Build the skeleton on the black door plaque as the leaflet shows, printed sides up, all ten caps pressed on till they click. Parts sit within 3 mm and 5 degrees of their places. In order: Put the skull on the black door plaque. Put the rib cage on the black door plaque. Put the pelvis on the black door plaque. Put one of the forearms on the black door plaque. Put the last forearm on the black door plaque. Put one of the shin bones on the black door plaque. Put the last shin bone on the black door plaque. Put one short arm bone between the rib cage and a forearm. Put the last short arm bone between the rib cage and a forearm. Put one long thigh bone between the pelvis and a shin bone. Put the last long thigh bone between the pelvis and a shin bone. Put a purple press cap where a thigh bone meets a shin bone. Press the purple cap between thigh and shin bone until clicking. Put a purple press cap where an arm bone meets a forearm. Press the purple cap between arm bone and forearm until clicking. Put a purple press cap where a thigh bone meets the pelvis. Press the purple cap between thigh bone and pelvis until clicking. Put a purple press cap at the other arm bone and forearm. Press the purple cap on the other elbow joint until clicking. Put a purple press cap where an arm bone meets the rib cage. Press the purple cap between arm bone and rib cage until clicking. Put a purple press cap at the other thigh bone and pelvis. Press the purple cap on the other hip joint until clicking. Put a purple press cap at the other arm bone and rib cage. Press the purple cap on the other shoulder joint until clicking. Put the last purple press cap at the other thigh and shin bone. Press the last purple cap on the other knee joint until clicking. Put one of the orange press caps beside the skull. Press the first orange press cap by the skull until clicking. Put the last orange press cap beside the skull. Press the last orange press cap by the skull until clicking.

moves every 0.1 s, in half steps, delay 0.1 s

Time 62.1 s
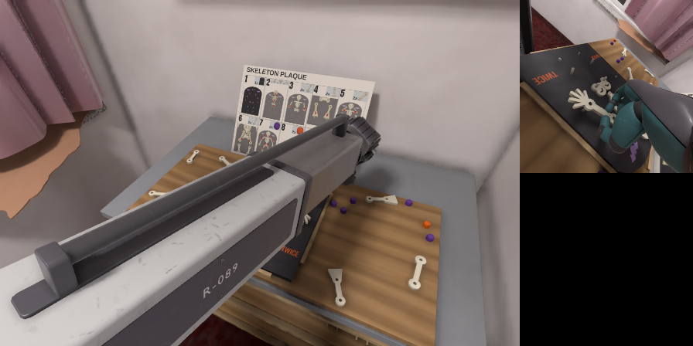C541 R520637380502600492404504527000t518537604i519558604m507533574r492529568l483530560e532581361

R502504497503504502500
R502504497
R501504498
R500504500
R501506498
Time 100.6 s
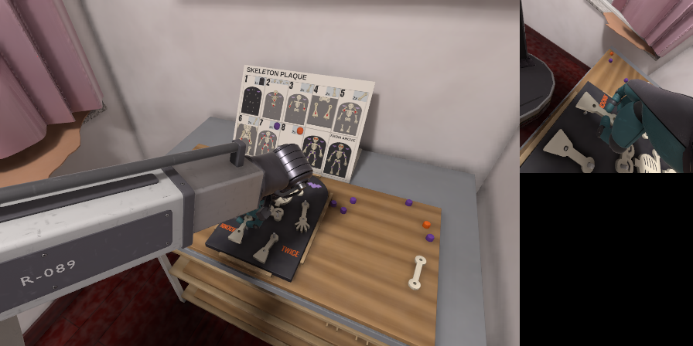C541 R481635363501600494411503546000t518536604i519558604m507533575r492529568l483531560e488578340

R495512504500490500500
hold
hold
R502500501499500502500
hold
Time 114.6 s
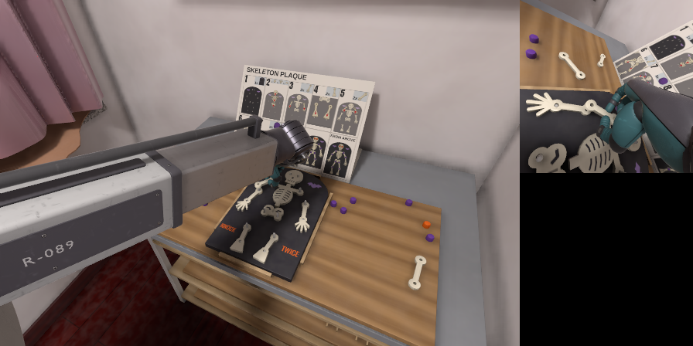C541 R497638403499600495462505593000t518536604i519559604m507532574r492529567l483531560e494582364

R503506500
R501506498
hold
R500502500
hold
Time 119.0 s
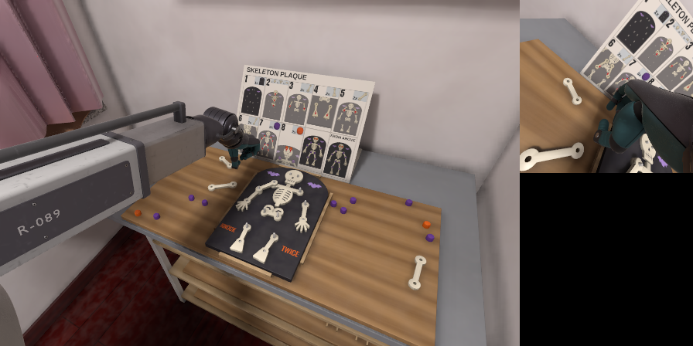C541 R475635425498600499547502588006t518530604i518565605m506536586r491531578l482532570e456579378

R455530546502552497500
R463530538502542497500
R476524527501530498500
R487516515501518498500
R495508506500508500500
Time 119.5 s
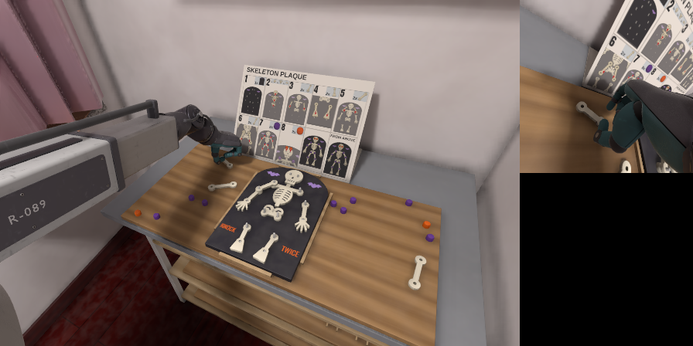C541 R464641436500600500580500560006t518530604i518565605m506536586r491531578l482532570e437585393

R499502502
hold
hold
hold
hold
R503512500
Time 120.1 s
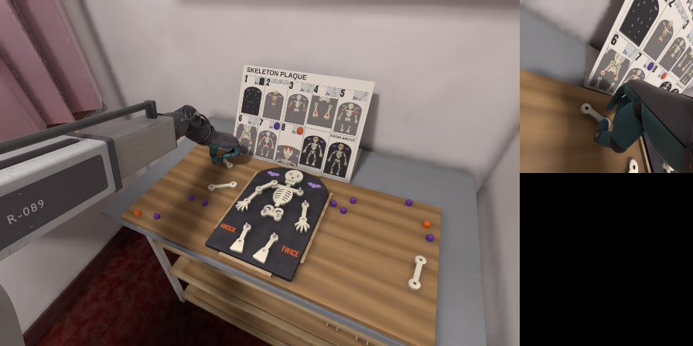C541 R463642437500600500581500559006t518530604i518565605m506536586r491531578l482532570e436586394

R503522500498500499500
R503526500
R501526498t500502500i500498500
R501520498t499505500i500495499
R503512500
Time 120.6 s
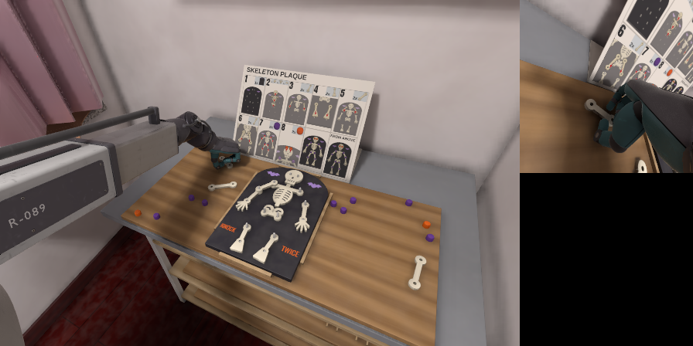C541 R463648437500600500581500559005t518531604i518564605m506536586r491531578l482532570e436590394

R503508500t500504500i501495499
R501506498
hold
Rt500502500i500496500
Rt500503500
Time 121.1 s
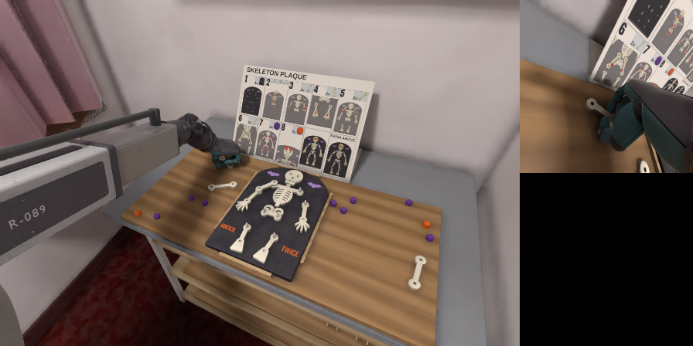C541 R463648437500600500581500559000t517535604i519561604m506536586r491531578l482532570e436591394

Rt500501500i499500501
Rt500500498i500498499m500500499r500499499l501500499
Rt501501498i501497499m500498496r500499496l501499497
Rt501503498i501496498l502499496
Rm500498496r500499496l502499496
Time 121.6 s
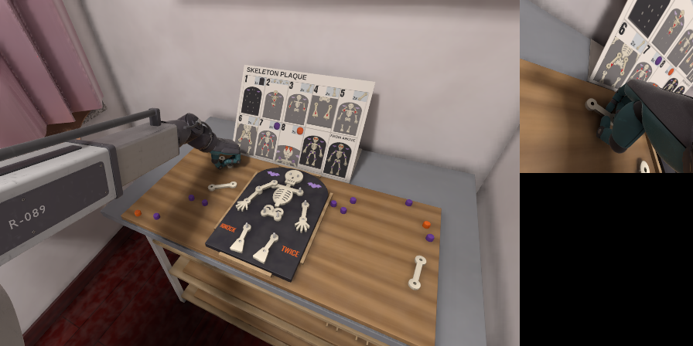C541 R463648437500600500581500559000t518536603i519560603m506535584r491531576l482531568e436591394

Rm500498496r500499496l502499496
R501496498m500499496r500499496l501500497
R501488498m500499496r500499496l501500497
R501478498m500499496r500499496
R501470498
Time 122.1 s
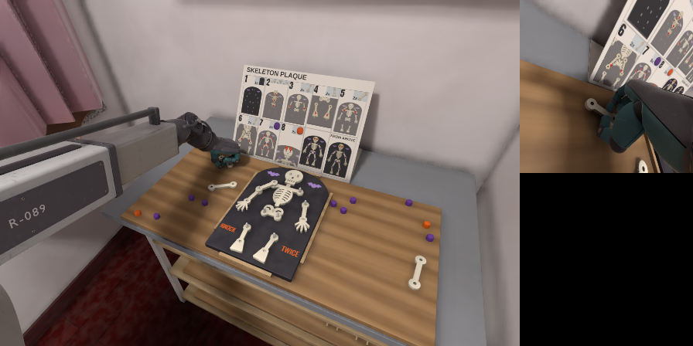C541 R463646437500600500581500559000t518537603i519559603m506533577r492529571l483530562e436589394

R505460496m500500497r500500496l500501499
R511454491500502500500
R529458477500506500500
R549468459500512503500
R573480436500518503500
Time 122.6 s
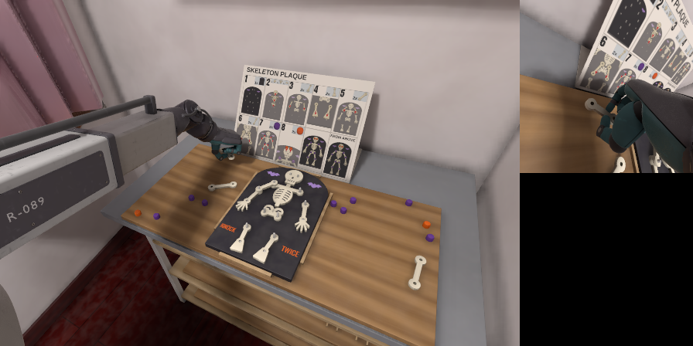C541 R467637433500600500583500556000t518537603i519559603m507533575r492529568l483531560e438582392

R592488420499522502500
R603494411499526502500
R606496407499528502500
R608498405500528500500
R608500405500528500500
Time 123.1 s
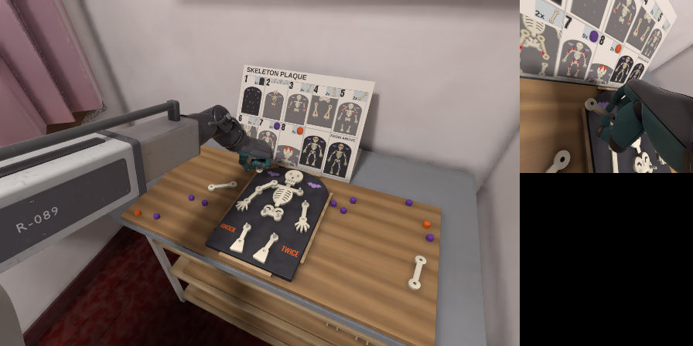C541 R492634411498600500593502537000t518537603i519559603m507533575r492529568l483531560e455578377

R606500407499526502500
R600502412499526502500
R583508429500522500500
R563514447500516500500
R538514468498510499500
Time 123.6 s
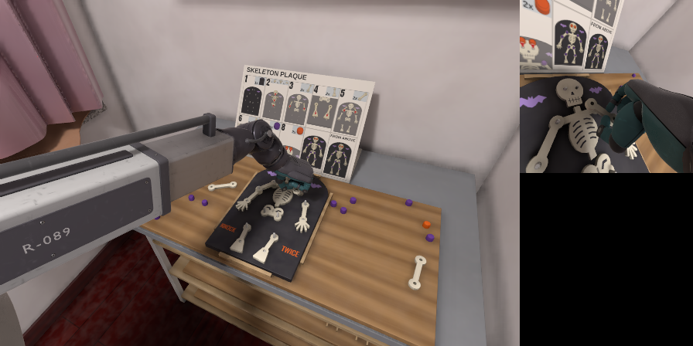C541 R516635389496600502599504516000t518537603i519559603m507533575r492529568l483531560e474578362

R519510484
hold
hold
hold
hold
hold
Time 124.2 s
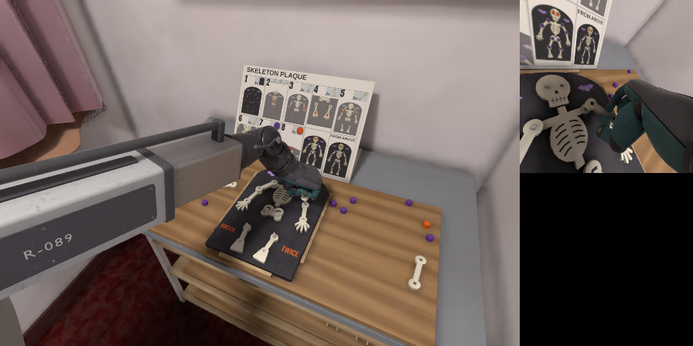C541 R519637386497600501599503513000t518537603i519559603m507533575r492529568l483531560e478580360

R502502501
hold
hold
R501500498
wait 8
R503502500
R504504498499498502500
R504506498
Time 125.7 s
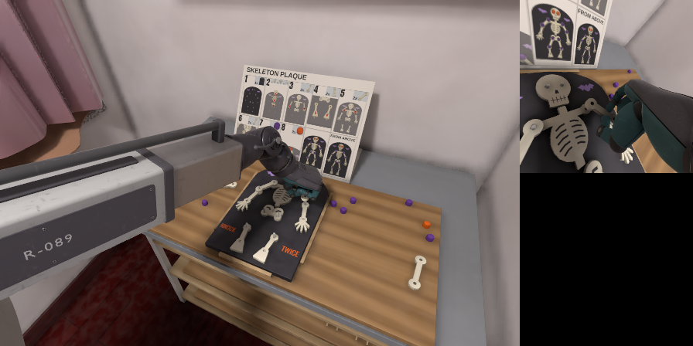C541 R520637386496600501599503514000t518537603i519559603m507533575r492529568l483531560e479581360

R504506498
R503506500
R502506501
R502506501
R500506500
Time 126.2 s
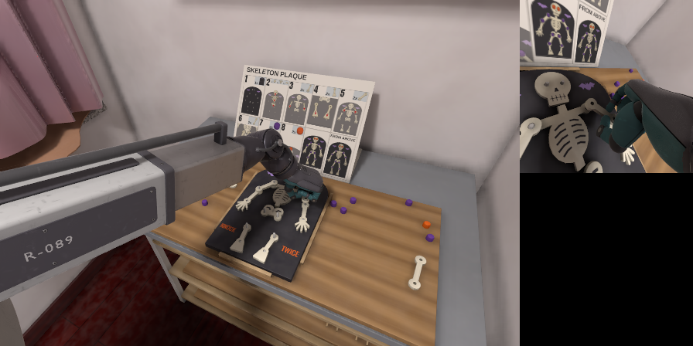C541 R520639386496600500599504514000t518537603i519559603m507533575r492529568l483531560e479582360

R501508498
R503508500
R502504501
hold
Rt499502499i500496498r500500498l501500500
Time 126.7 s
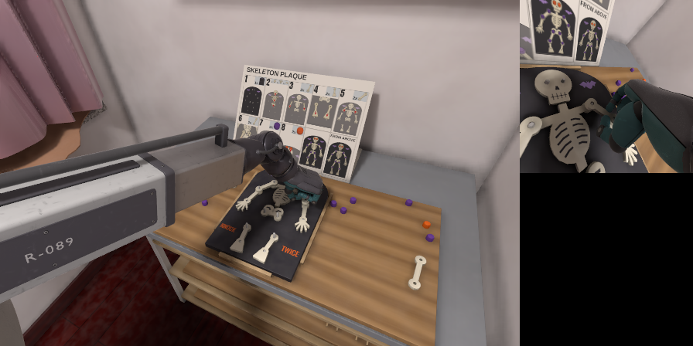C541 R520640386496600500599504514000t518537603i519559603m507533575r492529568l483531560e479583360

hold
hold
hold
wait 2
R501506498
R501512498
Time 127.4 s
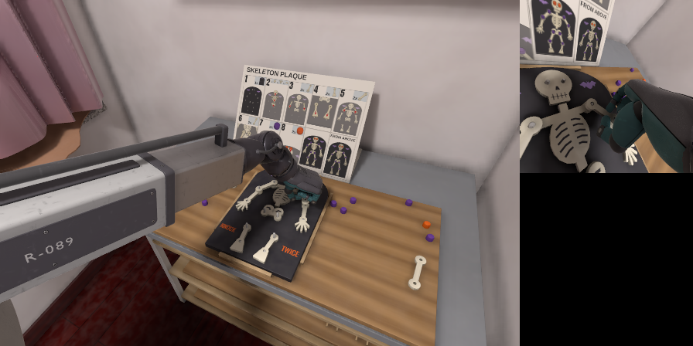C541 R520640386496600500599504514000t517537604i519559603m507533575r492529567l483531560e479583360

R503512500
R502508501
hold
hold
R501500498
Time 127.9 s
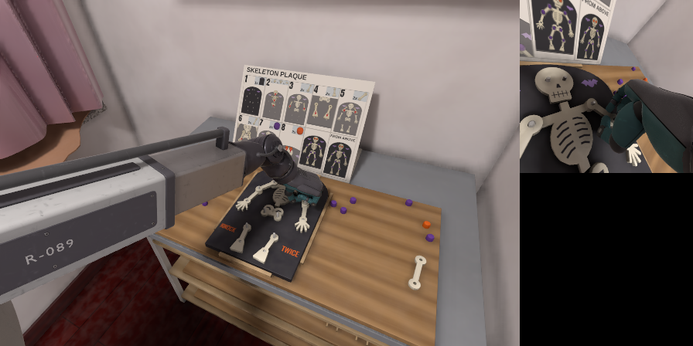C541 R520642386496600500599504514000t517537604i519559603m507533575r492529567l483531560e479585360

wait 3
Rt500501499i500498499r500500499
Rt499500500i500501500r500500501
Rt500499500r499500500
Rr500500499
Rt500498500i500501500r500500499
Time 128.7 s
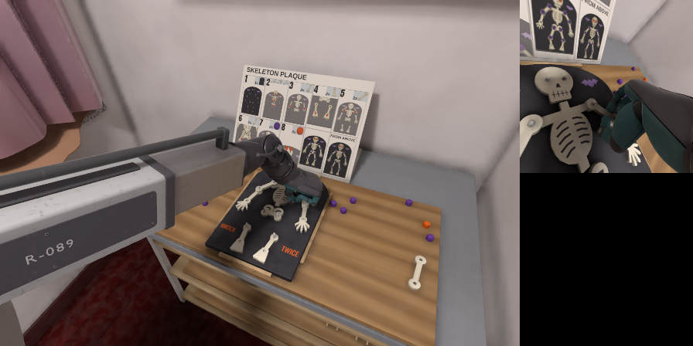C541 R520642386496600500599504514000t517536604i519560604m507533575r492529568l483531560e479585360

Rt500498500
Rt500495501i499505501m500500501r500500501
Rt500495500i499504501m500500505r500500503l499501504
Rt500497500m500500506r499502505l499501505
R502498501m500500506r499502505l499501505
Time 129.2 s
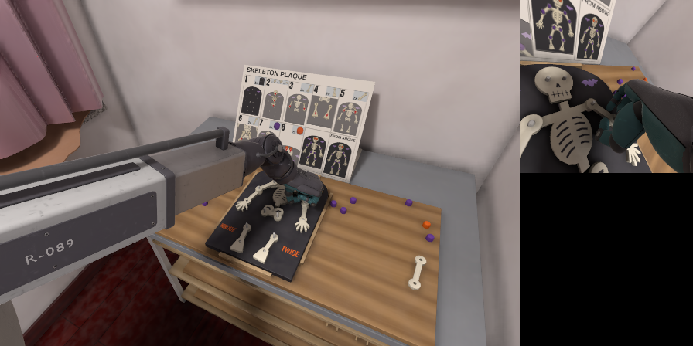C541 R520642386496600500599504514002t517531604i518564604m507533576r492529569l483531561e479585360

R502490501m500501503r499502505l500500506
R501484498m500501503l500500505
R501476498m500501503r500500502l500500504
R503470500m500501503r500500502l500501502
R504474498500502500500m500501502l500501502
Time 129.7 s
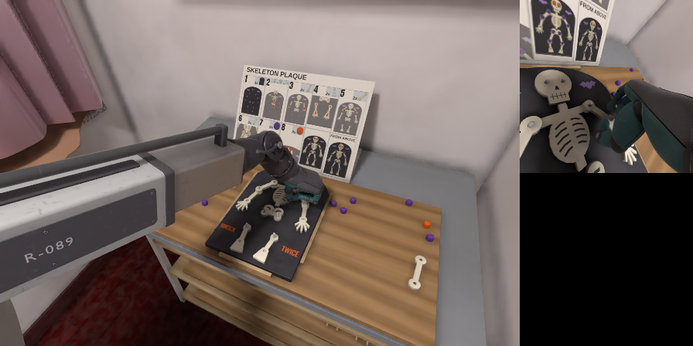C541 R520639386496600500599504514004t517530604i518565605m507533583r491531576l482532568e479582360

R509484491500504500500m500501502
R524490478500508500500m500501502
R540494462500514500500m500501501
R558498440500522500500m500502501
R571500425500528497500
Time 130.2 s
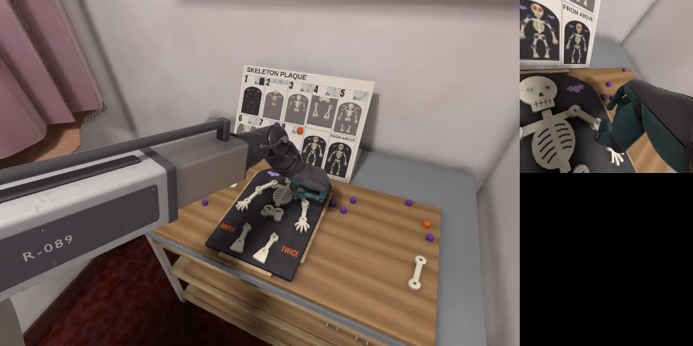C541 R524635381496600501600504508005t517530604i518565605m507535586r491531578l482532570e482578357

R581500418500532497500
R585500413498532499500
R586500411498532499500
R587500410497534498500
R586500411497534498500
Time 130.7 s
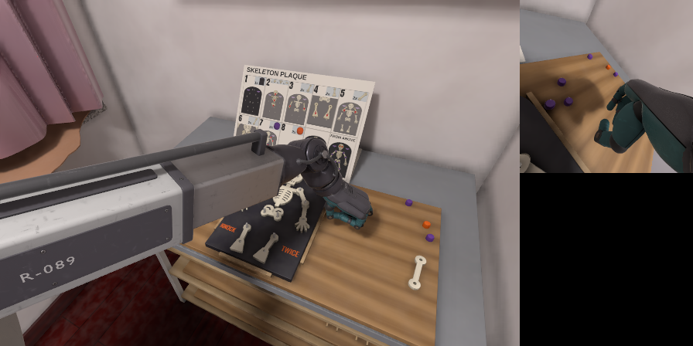C541 R544635360497600502598503481006t517530604i518565605m507536586r491532578l482532570e499579346

R586504411497534498500
R583516415498532496500
R577530420498530496500
R562534434497526498500
R549530449498520499500
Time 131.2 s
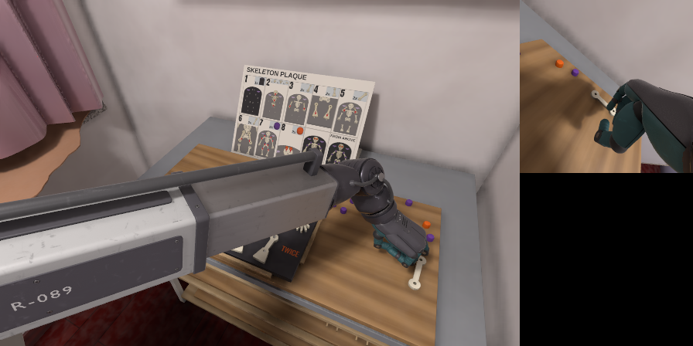C541 R566638337499600501588501453006t517530604i518565605m507536586r491532578l482532570e519582335

R529520469498512499500
R515512486
R505504496
hold
hold
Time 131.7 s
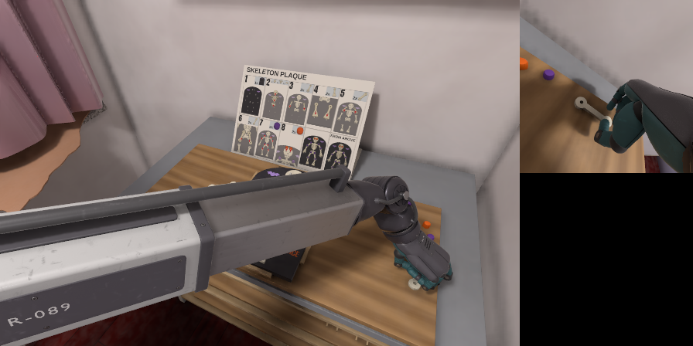C541 R573642330500600500583500445006t517530604i518565605m507536586r491532578l482532570e526586331

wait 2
R506506502
R510514503
R509518501
R503518500
R500518500
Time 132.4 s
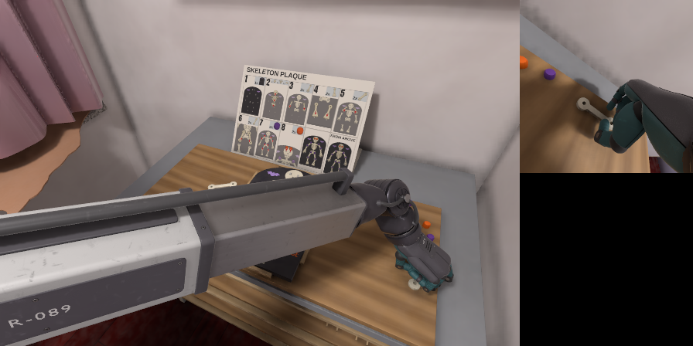C541 R575645330500600500583500445006t517530604i518565605m507536586r491532578l482532570e528588332

R500518500t500502500i500499500
R502516501t501505500i501496500
R500512500
Ri500496500
Rt500502500i500496500
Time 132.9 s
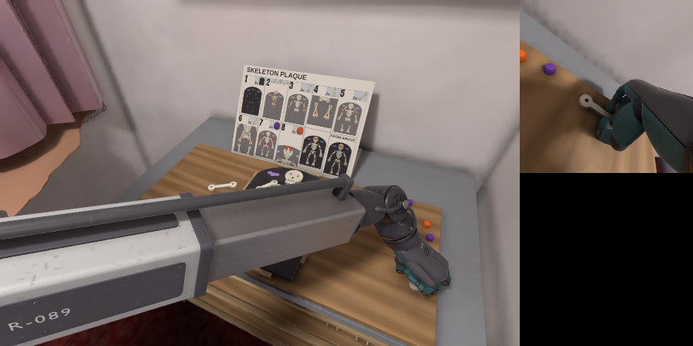C541 R575648330500600500583500445000t518534604i519563604m507536586r491532578l482532570e528592331

Ri500496500
Rt500502500i501496500
Rt500502500i501496500
Rt500503500
Rt500499499i500499500
Rt500501498i500497499m500499497r500499496l501499498
Ri500497498m500498496l502499496
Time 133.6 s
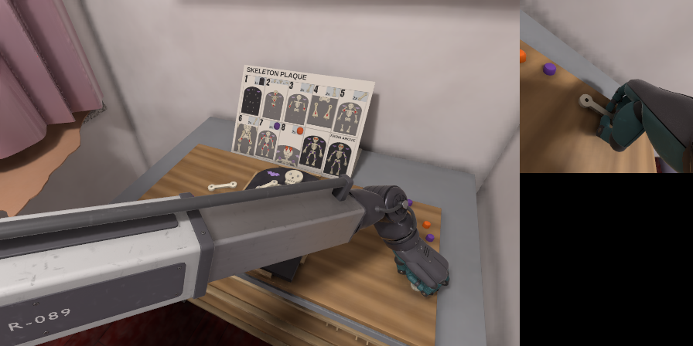C541 R575648330500600500583500445000t518536604i519561604m507536586r491531578l482532570e528592331

Rt500503499i500496499m500498496r500499496
Rm500498496r500499496l502499496
R500498503m500498496r500499496l501499496
R500492503m500499496r500499496
R499480502m500499496r500499496l501500497
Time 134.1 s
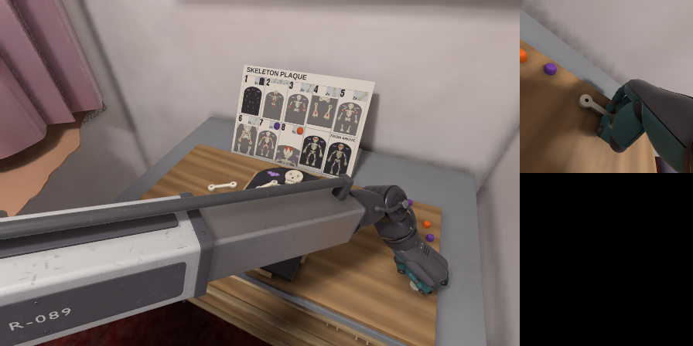C541 R575648330500600500583500445000t518537604i519559604m507533580r492530572l483530563e528592332

R500470500t501503498i501496498m500499496r500499496
R496460502r500500496
R489454505m500500497
R471458513500496500500
R449466523500492500500
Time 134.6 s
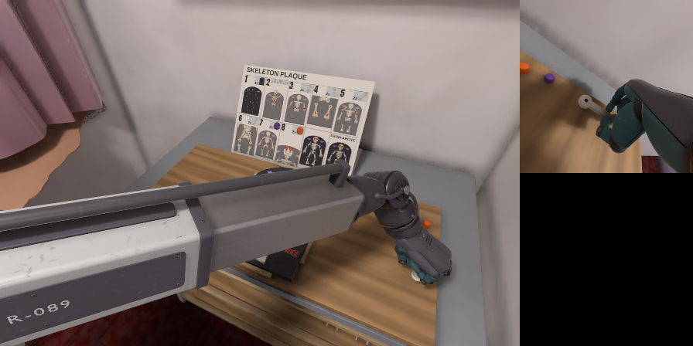C541 R571638331500600500584500446000t518537604i519559604m507533574r492529569l483531560e524582332

R422478533502488501500r500500497
R402488540502486501500
R387496547502484501500
R382498551500484503500
R382498551502484504500
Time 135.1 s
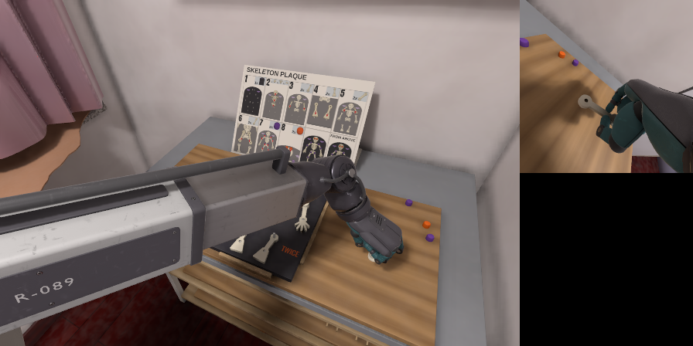C541 R546634342500600501590501457000t518537603i519559604m507533574r492529568l483531560e499579337

R382500551503484502500
R382500551503482502500
R382500551502482504500
R386500549502484504500
R393502546502486504500
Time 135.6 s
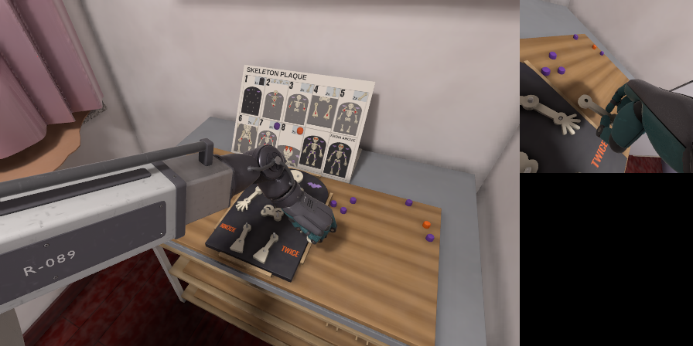C541 R517634354499600502595502470000t518537603i519559604m507533574r492529568l483531560e476577341

R412510537502488504500
R433516528500490503500
R460516518500494503500
R483510510502496501500
R497504505
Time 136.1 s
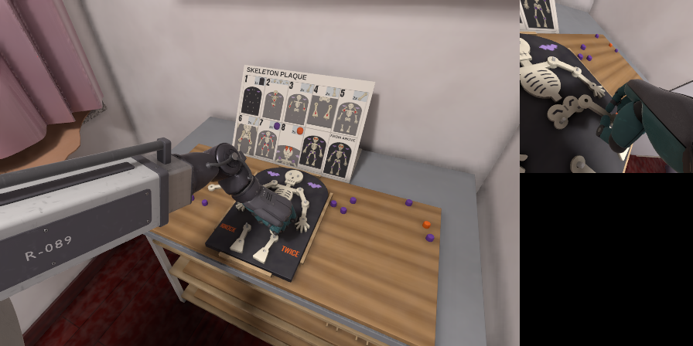C541 R499637362497600503597503478000t518537603i519559604m507533574r492529568l483531560e458578344

hold
hold
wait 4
R504504498500502497500
R505506496499504494500
R504508498
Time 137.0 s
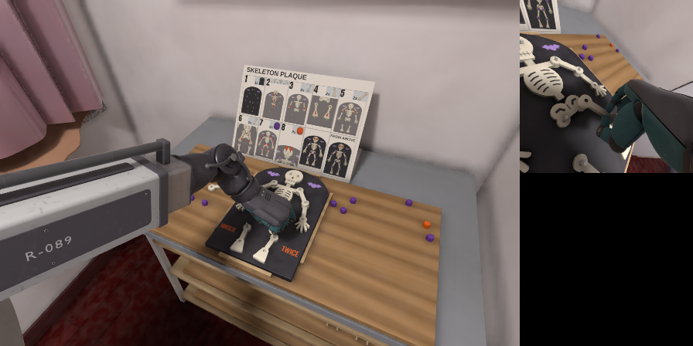C541 R499637362498600504597503478000t518537603i519559604m507533574r492529568l483531560e457579344

R501508498
R501506498
R503506500
R502506501
R502508501
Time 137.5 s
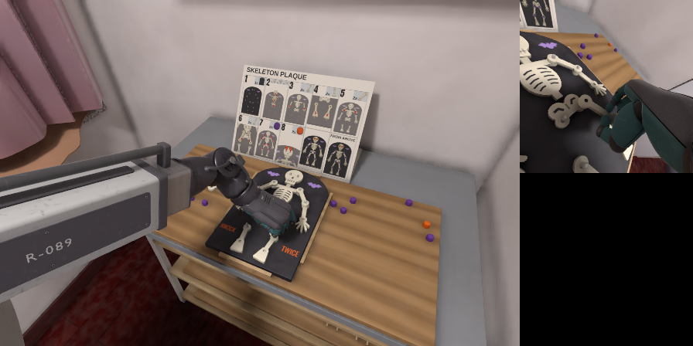C541 R499639362500600503597501477000t518537603i519559604m507533574r492529568l483531560e457581344

R502508501
R503508500
hold
hold
hold
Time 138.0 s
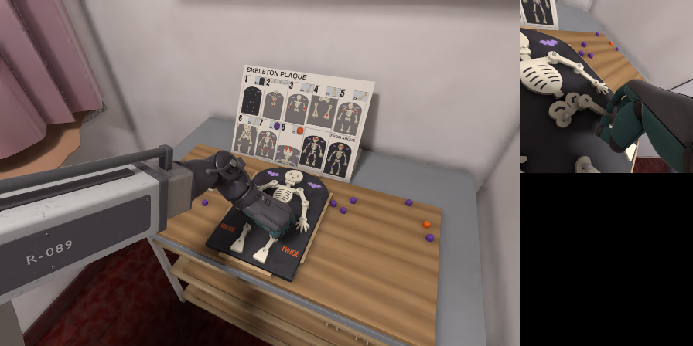C541 R499641362500600503597501477000t518537603i519559604m507533574r492529568l483531560e457582344

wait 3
R502506501
R502512501
R500512500
R501508498
hold
hold
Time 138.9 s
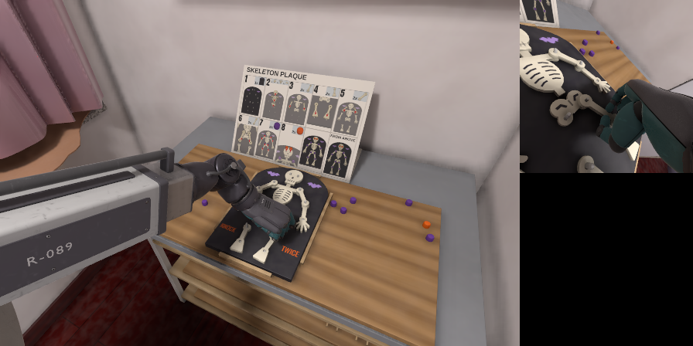C541 R499643362500600503597501477000t518537603i519559604m507533574r492529568l483531560e457584344

hold
R502498501t500502500i500498499r500500499l500500501
Rt500500499i500499500r500500501l500500501
Rt500499500i500501500r499500500l501500500
Rr500500499l501500500
Rt500499500i500501500r500500499
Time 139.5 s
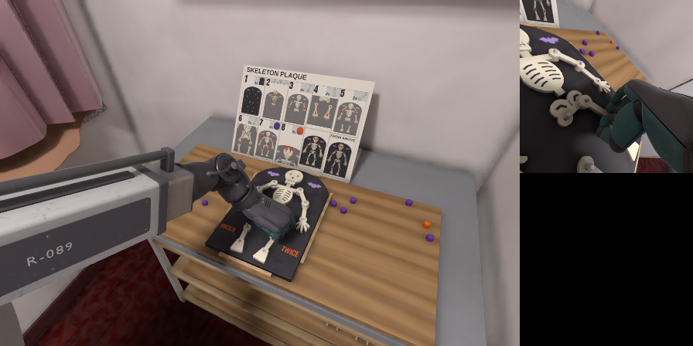C541 R499642362500600503597501477000t518536604i519559604m507533574r492529569l483530560e457584345

Rt500498500i500501500
Rt500494500i499505501m500500501r500500501l500500501
Rt500495501i499505501m500501506r500500503l499501505
Rt499497500m499502508r499501507
Rm500501504
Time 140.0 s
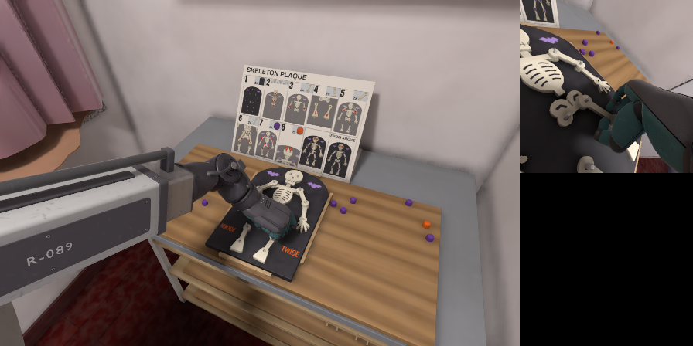C541 R499642362500600503597501477004t518530604i518565605m507533577r492529571l483531562e457584345

R503492500m500501503r499502505l500500505
R503484500m500501503r500501503l500501506
R501476498r500501502
R500472500m500501503
R499474504500502500500m500501503l500501502
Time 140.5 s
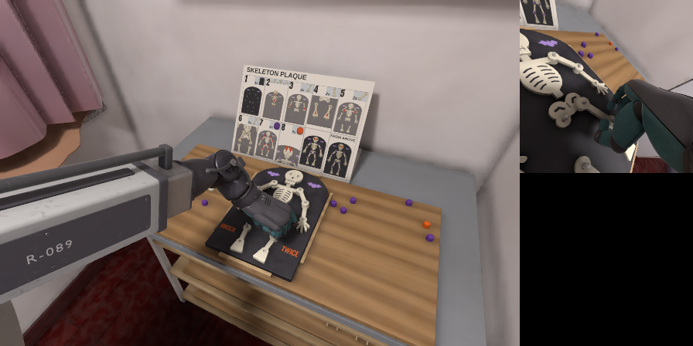C541 R499639361500600503597501476005t517530604i518566605m507535583r491531578l482532569e457580344

R496482509500506500500m500501503
R483490524500516500500
R468494541500530500500
R451498561497544500500
R438500576497556500500
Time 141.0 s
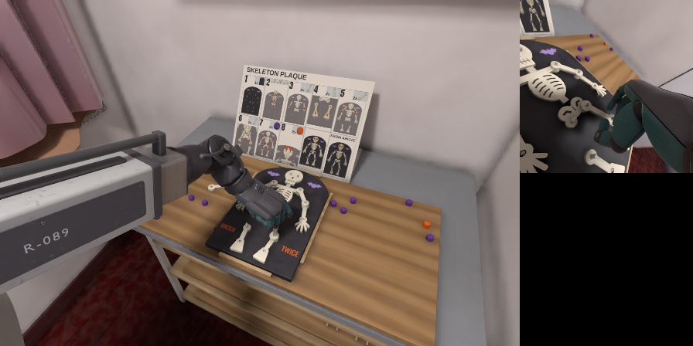C541 R495635366500600503594501465005t517530604i518566605m507536586r491531578l482532570e454578351

R428500586499562502500
R425500591499566502500
R424502593498568503500
R424504593498568503500
R426516590499564504500
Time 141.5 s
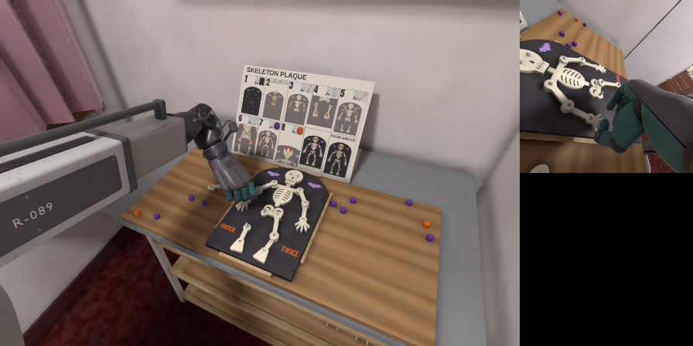C541 R476635388502600501561500421005t517530604i518566605m507536586r491531578l482532570e446579385

R431530583500560503500
R442534567500552503500
R457530550499540504500
R475520531499524504500
R488512516500512503500
